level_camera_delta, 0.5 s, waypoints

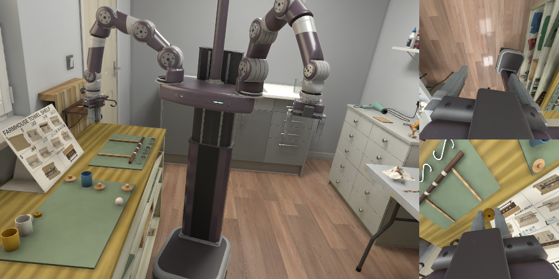R -520 511 1412, 1 100 0, -45 0 -89, 26. L 355 334 970, 0 100 0, -97 0 25, 94. Base. Camera 739, 4 37 93, 99 -10 0

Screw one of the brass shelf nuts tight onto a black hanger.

R414439658500536500474 L500500500 B500500500
